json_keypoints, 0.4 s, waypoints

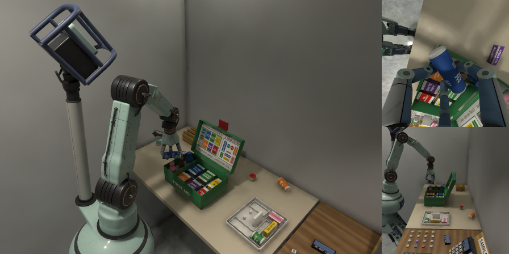R 350 159 161, 0 1 -100, 100 -7 0, 38, tips 0 -25 145, 28 16 147, -21 9 145. Base. Camera -263 -696 962, 57 64 -51, 75 -67 -1
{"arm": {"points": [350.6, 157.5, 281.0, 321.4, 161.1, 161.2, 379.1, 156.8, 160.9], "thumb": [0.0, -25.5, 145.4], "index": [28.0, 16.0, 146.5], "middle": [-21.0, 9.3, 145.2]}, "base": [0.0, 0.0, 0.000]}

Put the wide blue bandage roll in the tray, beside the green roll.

{"arm": {"points": [355.2, 41.7, 280.4, 333.3, 49.0, 160.6, 374.4, 36.0, 160.1], "thumb": [0.0, -22.1, 144.1], "index": [18.4, 10.7, 143.2], "middle": [-16.1, 9.9, 143.8]}, "base": [0.1, 0.1, 0.000]}
